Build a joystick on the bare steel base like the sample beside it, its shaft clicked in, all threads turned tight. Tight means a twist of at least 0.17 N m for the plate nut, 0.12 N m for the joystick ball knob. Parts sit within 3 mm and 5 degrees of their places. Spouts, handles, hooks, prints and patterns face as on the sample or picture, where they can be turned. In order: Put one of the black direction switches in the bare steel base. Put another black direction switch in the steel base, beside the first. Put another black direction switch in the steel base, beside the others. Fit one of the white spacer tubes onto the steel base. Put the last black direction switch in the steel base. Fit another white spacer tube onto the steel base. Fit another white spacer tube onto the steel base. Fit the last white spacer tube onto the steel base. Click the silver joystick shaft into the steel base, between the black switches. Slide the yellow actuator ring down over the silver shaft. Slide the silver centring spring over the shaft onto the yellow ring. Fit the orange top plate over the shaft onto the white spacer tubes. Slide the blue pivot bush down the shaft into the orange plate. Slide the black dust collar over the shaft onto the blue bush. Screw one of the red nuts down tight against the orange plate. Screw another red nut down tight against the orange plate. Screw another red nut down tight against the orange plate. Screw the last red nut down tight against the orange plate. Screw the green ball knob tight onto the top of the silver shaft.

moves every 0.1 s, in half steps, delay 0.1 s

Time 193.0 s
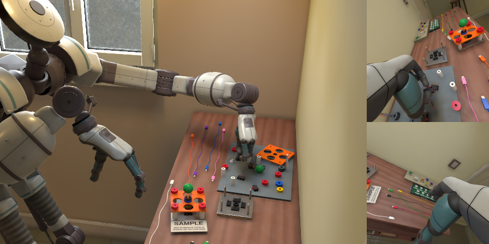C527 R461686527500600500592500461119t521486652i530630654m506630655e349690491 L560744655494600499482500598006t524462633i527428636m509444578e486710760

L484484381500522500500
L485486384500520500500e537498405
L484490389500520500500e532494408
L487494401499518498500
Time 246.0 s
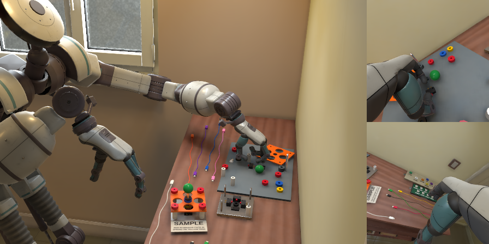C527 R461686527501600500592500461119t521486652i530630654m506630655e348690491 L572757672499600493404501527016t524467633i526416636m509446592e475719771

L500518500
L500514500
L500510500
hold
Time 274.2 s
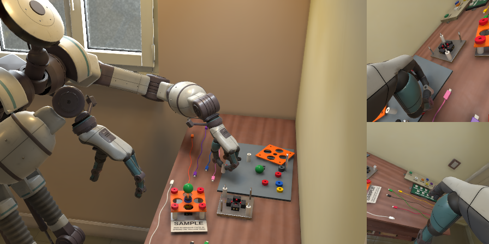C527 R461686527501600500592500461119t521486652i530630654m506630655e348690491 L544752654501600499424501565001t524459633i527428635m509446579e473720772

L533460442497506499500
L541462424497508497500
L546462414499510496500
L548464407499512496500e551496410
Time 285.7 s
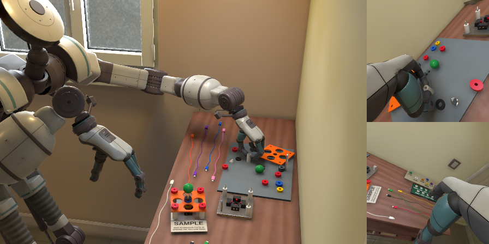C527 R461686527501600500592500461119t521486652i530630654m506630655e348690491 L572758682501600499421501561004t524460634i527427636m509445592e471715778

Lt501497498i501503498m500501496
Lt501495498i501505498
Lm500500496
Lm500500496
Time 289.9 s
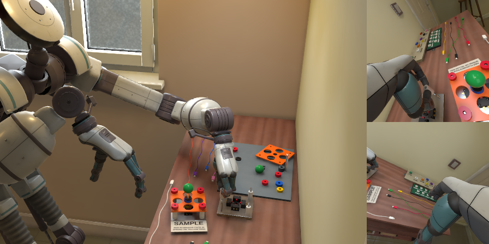C527 R461686527501600500592500461119t521486652i530630654m506630655e348689491 L538742596503600496473505596003t524460633i527428635m509445580e492724724

L500508500
L500506500
L500508500
L500508500
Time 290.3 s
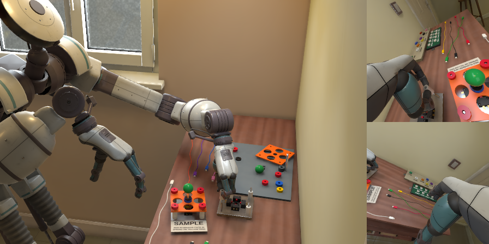C527 R461686527501600500592500461119t521486652i530630654m506630655e348689491 L538744596503600496473505596003t524460633i527428635m509445580e492724724

L500508500
L500510500
L500512500
L500514500
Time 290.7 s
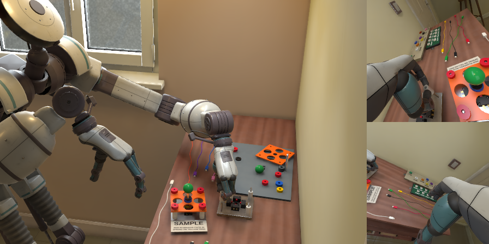C527 R461686527501600500592500461119t521486652i530630654m506630655e348689491 L538745596503600496473505596003t524460633i527428635m509445580e491725724

L500512500
L500512500
L500512500
L500514500
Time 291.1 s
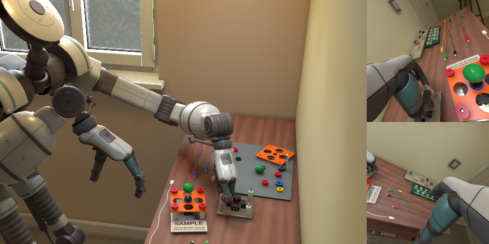C527 R461686527501600500592500461119t521486652i530630654m506630655e348689491 L538748596503600496473505596003t524460633i527428635m509445580e491726724

L500514500
L500512500
L500512500
L500512500t500498500i500503499
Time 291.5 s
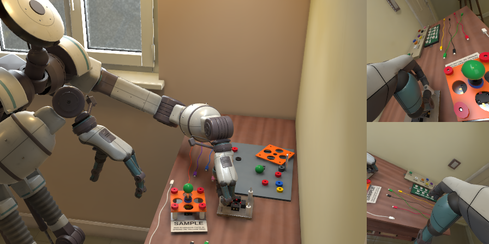C527 R461686527501600500592500461119t521486652i530630654m506630655e348689491 L538750596503600496473505596003t524460633i527428635m509445580e490727724

L500512500i500502499m500500502
L500512500m500501503
L500512500m500501504
L500512500e500500506
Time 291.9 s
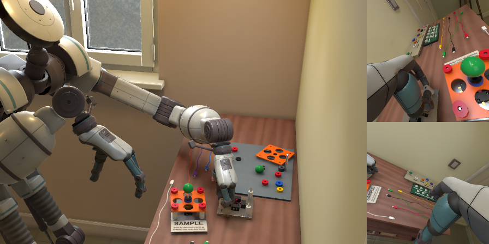C527 R461686527501600500592500461119t521486652i530630654m506630655e348689491 L538753596503600496473505596003t524460633i527428635m509445581e490728724

L500512500
L501512502
L500510500m500500502
L500508500
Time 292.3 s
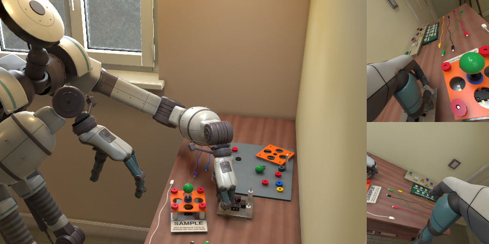C527 R461686527501600500592500461119t521486652i530630654m506630655e348690491 L538755596503600496473505596003t524460633i527428635m509446584e489728725

L498506501
L500506500
L500506500
L500508500
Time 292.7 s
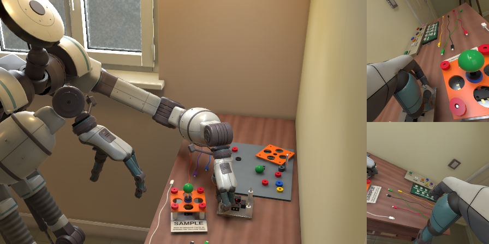C527 R461686527501600500592500461119t521486652i530630654m506630655e348690491 L538756596503600496473505596003t524460633i527428635m509446585e489729725

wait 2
Li501503499m500500499
Lt501497499m500500498
Lt501496499i501504499m500500497
Lt501498499i500502499m500500499
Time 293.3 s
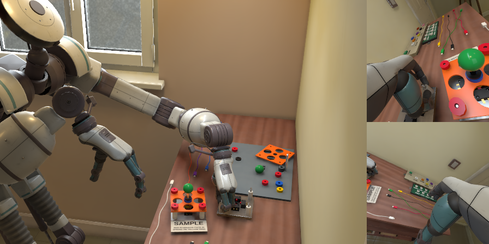C527 R461686527501600500592500461119t521486652i530630654m506630655e348690491 L538757596503600496473505596002t524460633i527428635m509446584e489729725

Lt499500500i499500500m500500501
Lt500501500i500499500m500500502
Lt500501500i500499500
Lt500502500i500499500
Li500499500
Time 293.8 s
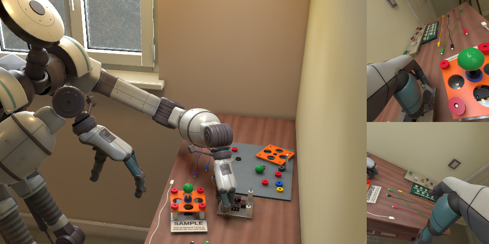C527 R461686527501600500592500461119t521486652i530630654m506630655e348690491 L538757596503600496473505596004t524461633i527427635m509446585e489729725

Lt500503500i499497500
hold
L500500500t500501500i499497500m500500502
Lt501499500i500498500m500500505
L500496500i500498500m500500506
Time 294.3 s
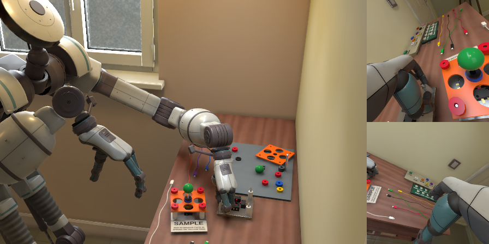C527 R461686527501600500592500461119t521486652i530630654m506630655e348690491 L538757596503600496473505596009t524464633i526423635m509446585e489729725

L500488500m500500505
L499474503t500499500m500500503
L498460507498496501500
L504452518498488501500m500500501
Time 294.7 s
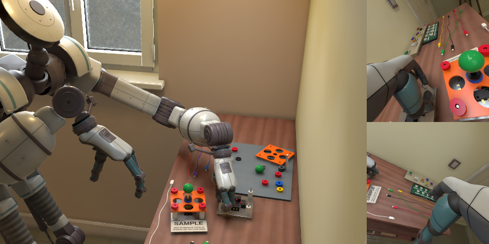C527 R461686527501600500592500461119t521486652i530630654m506630655e348690491 L538755597503600496473505596008t524462633i526422635m509446592e489729725

L514454535498474501500
L527460554501458502500
L542466570499444503500
L555470578498436501500
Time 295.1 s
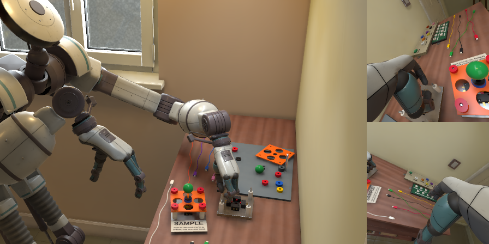C527 R461686527501600500592500461119t521486652i530630654m506630655e348690491 L541746603503600495457505590008t524462633i526421635m509446592e490726730

L564476586498430501500
L568480586498426501500
L572482585498424501500
L576484584498426501500e502490506
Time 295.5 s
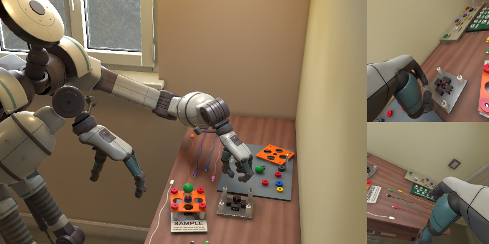C527 R461686527501600500592500461119t521486652i530630654m506630655e348690491 L553741620503600495420506560008t524462633i526421635m509446592e488726738

L578484583499426503500e506488498
L578486585501426502500e511488488
L580488582501424502500e514490478
L583488581500424500500e517486469
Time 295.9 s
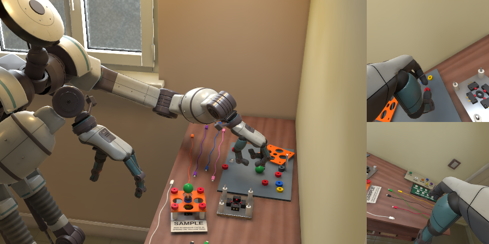C527 R461686527501600500592500461119t521486652i530630654m506630655e348689491 L569738636503600494401504513008t524462633i526421635m509446592e488724738

L587488578498426501500e520482461
L586492576498428501500
L585494574501430502500
L582496565501436502500
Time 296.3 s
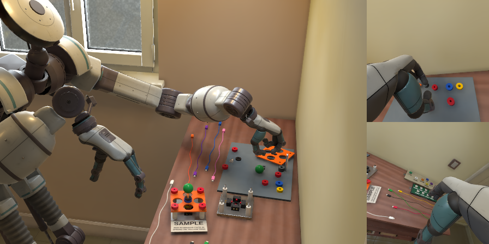C527 R461686527501600500592500461119t521486652i530630654m506630655e348690491 L586736652505600493407502462008t524462633i526421635m509446592e492721732

L574500555500444500500
L563510541500454500500
L548518528502468499500
L533524516502480499500
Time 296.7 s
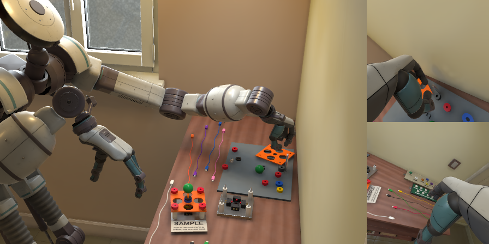C527 R461686527501600500592500461119t521486652i530630654m506630655e348690491 L601736664505600494429499429008t524462633i526421635m509446592e496716721

L517524505
L506518500
L501510497
hold
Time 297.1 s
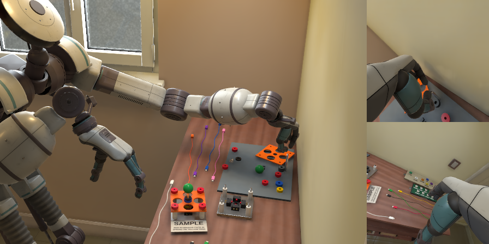C527 R461686527501600500592500461119t521486652i530630654m506630655e348690491 L606740666505600495436499423008t524462633i526421635m509446592e497715716

hold
hold
L500502500
hold
L500502500
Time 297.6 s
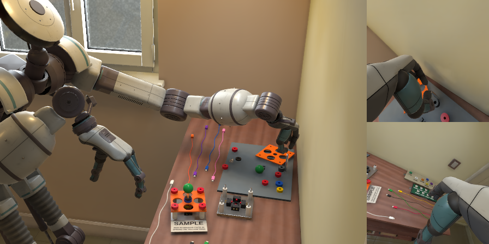C527 R461686527501600500592500461119t521486652i530630654m506630655e348690491 L606741666506600495436500423008t524462633i526421635m509446592e497716716

Le502494506
hold
hold
hold
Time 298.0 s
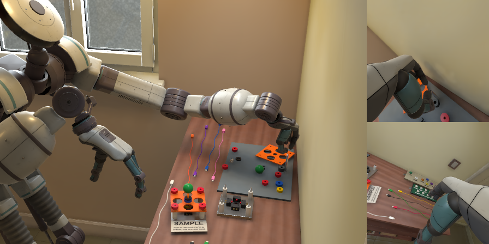C527 R461686527501600500592500461119t521486652i530630654m506630655e348690491 L606741666506600495436500423008t524462633i526421635m509446592e497715717

L500510500
L500522500
L500536500
L500544500
L500548500
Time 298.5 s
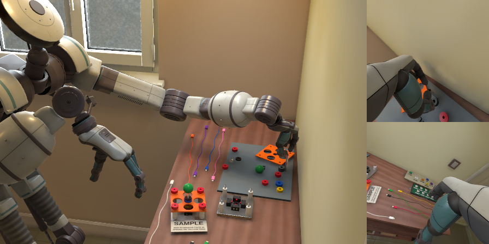C527 R461686527501600500592500461119t521486652i530630654m506630655e348690491 L606745666506600495436500423008t524462633i526421635m509446592e497717717

L500548500
L500542500
L500532500
L500522500
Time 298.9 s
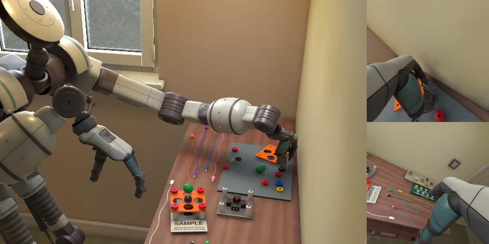C527 R461686527501600500592500461119t521486652i530630654m506630655e348690491 L606754666506600495436500423008t524462633i526421635m509446592e495720716

L500514500
L500508500
L500504500
hold
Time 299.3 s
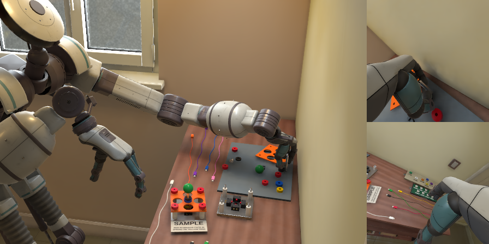C527 R461686527501600500592500461119t521486652i530630654m506630655e348690491 L606757666506600495436500423008t524462633i526421635m509446592e494722716

Lt500497500i500503500
Lt500495500i500505500
hold
Lt500497500i501505500
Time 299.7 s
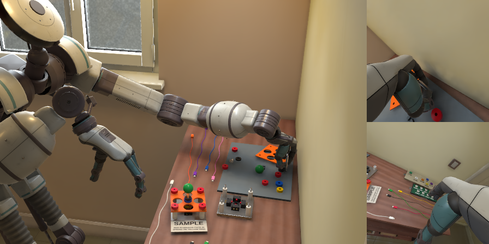C527 R461686527501600500592500461119t521486652i530630654m506630655e348690491 L606757666506600495436500423003t524459633i527425635m509446592e494722716

Lt500498500i501505500
Lt500498500i501505500
Lt500497500i500505500
Lt500500499i500500499
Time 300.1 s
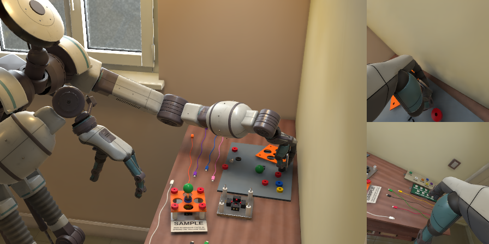C527 R461686527501600500592500461119t521486652i530630654m506630655e348690491 L606757666506600495436500423000t524457633i527430635m509446592e494722716

Lt500498498i500502498m500500499
Lt501496497i501503497m500501496
hold
Li501504499m500500496
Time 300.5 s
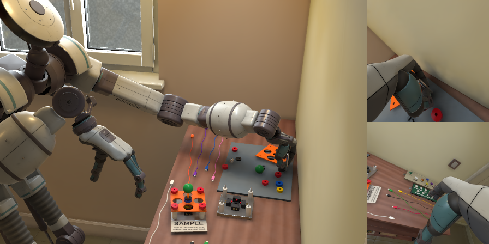C527 R461686527501600500592500461119t521486652i530630654m506630655e348690491 L606757666506600495436500423000t524456632i527431634m509446590e494722716

Lt500496499m500500496
Lm500500496
Li500505498m500500496
Lt501495499m500500496
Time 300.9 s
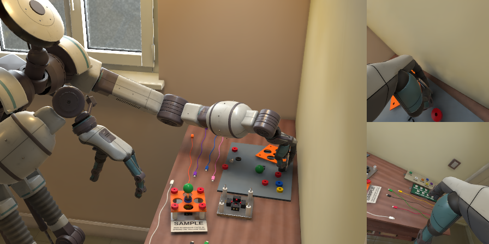C527 R461686527501600500592500461119t521486652i530630654m506630655e348690491 L606757666506600495436500423000t524455632i528431635m509446585e494722716

Lm500500496
L500498500i501505498m500500496
hold
L500498500m500499498
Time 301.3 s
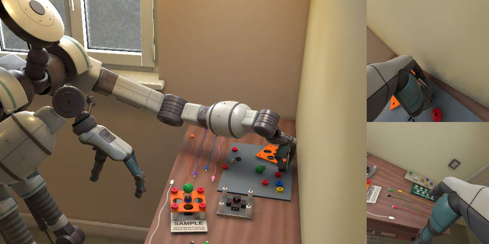C527 R461686527501600500592500461119t521486652i530630654m506630655e348690491 L606757666506600495436500423000t524455633i527431635m509446580e494722716

hold
hold
L500490500
L500478500
L500462500
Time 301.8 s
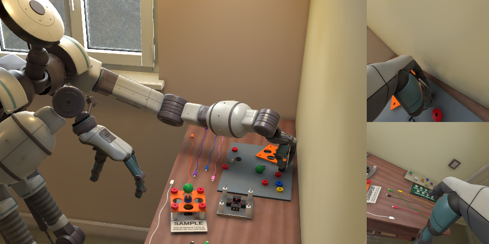C527 R461686527501600500592500461119t521486652i530630654m506630655e348690491 L606756666506600495436500423000t524455633i527431636m509445579e494722716

L497456497500502500500e508480506
L487456486500510500500
L473464471500518500500
L459474455500530500500
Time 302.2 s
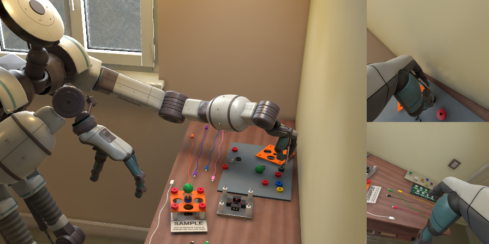C527 R461686527501600500592500461119t521486652i530630654m506630655e348689491 L604748664506600495433500426000t524455633i527431636m509445579e495719718

L447478440500540500500
L436482427500550500500e486518532
L427484418499556498500e486518532
L423486413499558498500e485516531
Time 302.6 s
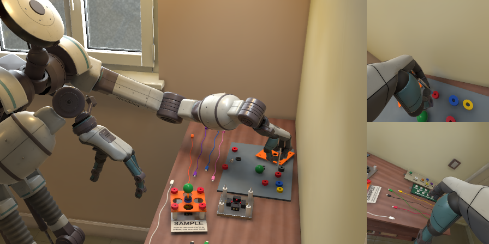C527 R461686527501600500592500461119t521486652i530630654m506630655e348689491 L593743651505600494414501448000t524455633i527431636m509445579e493722723

L420490411497560499500e487516524
L421492409497560499500e490514518
L420496409497560499500e490514514
L420496409497562499500
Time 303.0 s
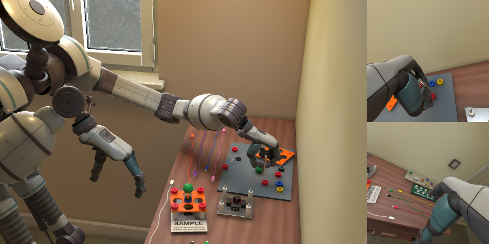C527 R461686527501600500592500461119t521486652i530630654m506630655e348689491 L576741634505600492401504487000t524455633i527431636m509445579e491725728

L422494411497562499500
L423500414497558499500
L429508419497554499500e496508495
L439518430497546499500e495508498
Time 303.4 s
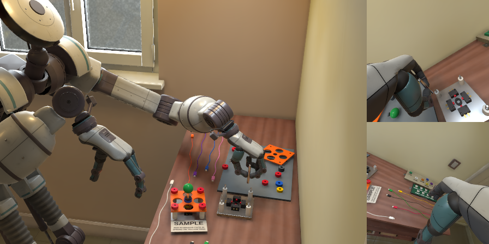C527 R461686527501600500592500461119t521486652i530630654m506630655e348689491 L561740616503599490404506527000t524455633i527431636m509445579e489727728

L454526446497536499500
L468538464497524499500
L483544481498514501500
L495538493
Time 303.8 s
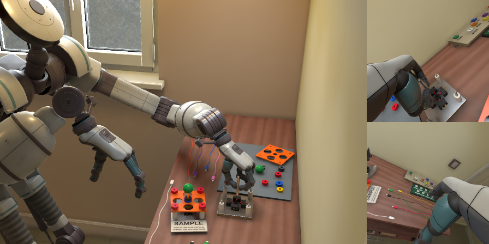C527 R461686527501600500592500461119t521486652i530630654m506630655e348689491 L552746607503599489413508548000t524455633i527431636m509445579e488730727

L499528498
L500514500
hold
hold
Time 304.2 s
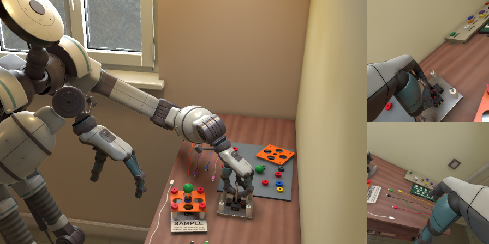C527 R461686527501600500592500461119t521486652i530630654m506630655e348689491 L551751606502599489413507549000t524455633i527431636m509445579e486732728

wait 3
L503502501
L503504501
L501508502
L500510500
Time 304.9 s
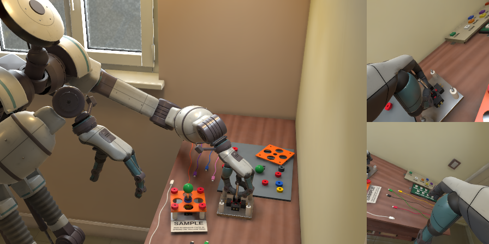C527 R461686527501600500592500461119t521486652i530630654m506630655e348689491 L552751606502599488413507549000t524455633i527431636m509445579e486732728

L500510500
L500508500
L498506501
L500506500
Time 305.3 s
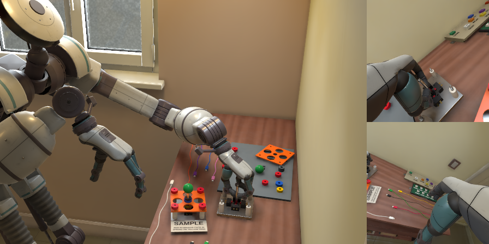C527 R461686527501600500592500461119t521486652i530630654m506630655e348689491 L552753606502599488413507549000t524455633i527431636m509445579e486733728

L500506500499500498500
L500508500
L500508500
L500504500
